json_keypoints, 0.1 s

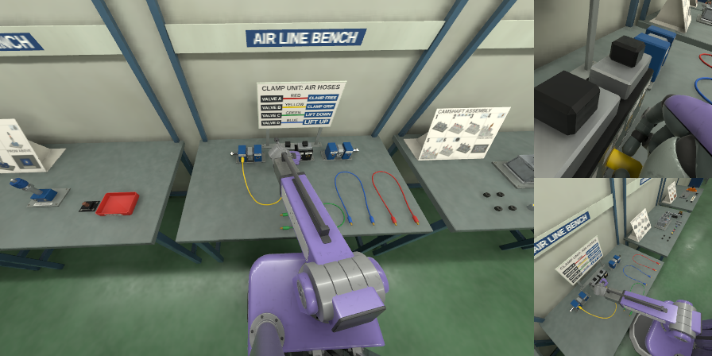R 715 -9 42, 42 4 -91, 8 -100 0, 0, tips 17 34 105, 19 62 103, 7 33 70, -8 29 65, -18 31 57. Base. Camera 28 168 855, 57 -3 -82, -5 -100 0
{"arm": {"points": [665.7, -13.1, 151.0, 714.6, 1.2, 41.9, 716.3, -18.7, 41.9], "thumb": [16.5, 34.0, 104.9], "index": [18.9, 62.1, 103.4], "middle": [7.0, 32.8, 70.1], "ring": [-7.6, 28.5, 65.0], "little": [-17.5, 30.5, 56.7]}, "base": [0.0, 0.0, 0.000]}

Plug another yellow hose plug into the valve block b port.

{"arm": {"points": [664.9, -13.4, 156.1, 713.6, 2.9, 47.1, 715.6, -20.8, 47.0], "thumb": [16.5, 28.4, 103.9], "index": [17.3, 67.2, 103.9], "middle": [7.0, 33.4, 73.1], "ring": [-8.2, 28.5, 66.0], "little": [-17.0, 30.5, 59.2]}, "base": [0.2, 0.0, 0.000]}
